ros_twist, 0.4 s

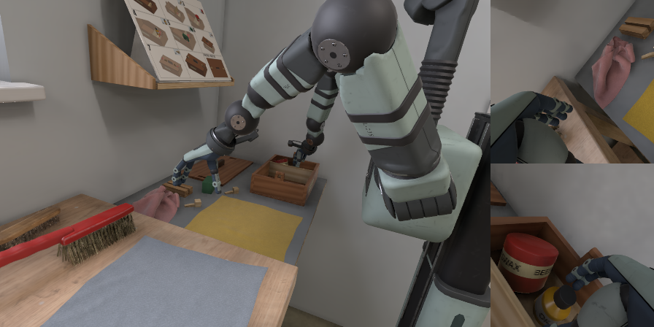R 394 -465 867, 19 -5 -98, 27 -96 10, 55, tips 13 7 104, 20 74 105, 6 74 105, -8 34 55. L 496 203 986, 0 0 -100, -100 0 0, 81, tips 13 10 103, 18 -89 104, 3 -89 105, -11 -90 102. Base. Camera 188 734 1259, 33 -89 -32, -92 -38 10

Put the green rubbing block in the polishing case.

right_twist: {linear: {x: 0.001, y: -0.001, z: 0.027}, angular: {x: 0.00, y: 0.00, z: 0.00}}
right_gripper: {position: 0.059}
right_thumb: {thumb_x: -0.003, thumb_y: -0.002, thumb_z: 0.000}
right_index: {index_x: 0.000, index_y: 0.000, index_z: 0.000}
right_middle: {middle_x: -0.001, middle_y: 0.000, middle_z: 0.001}
right_ring: {ring_x: 0.000, ring_y: -0.001, ring_z: 0.003}
left_twist: {linear: {x: 0.000, y: 0.000, z: 0.000}, angular: {x: 0.00, y: 0.00, z: 0.00}}
left_gripper: {position: 0.081}
left_thumb: {thumb_x: 0.000, thumb_y: 0.000, thumb_z: 0.000}
left_index: {index_x: 0.000, index_y: 0.000, index_z: 0.000}
left_middle: {middle_x: 0.000, middle_y: 0.000, middle_z: 0.000}
left_ring: {ring_x: 0.000, ring_y: 0.000, ring_z: 0.000}
cmd_vel: {linear: {x: 0.000, y: 0.000}, angular: {z: 0.000}}
